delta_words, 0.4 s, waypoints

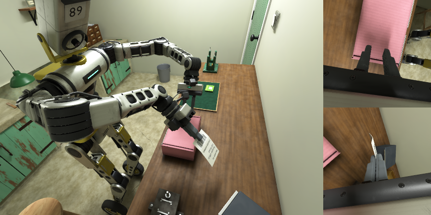R 87 455 381, 65 64 -41, 54 -77 -35, 0. L 80 508 599, -14 89 -43, -95 0 31, 26. Camera 639, -6 63 78, 100 9 0

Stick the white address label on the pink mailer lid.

R left 53 down 16 away 151 ccw 15 open 1 L right 0
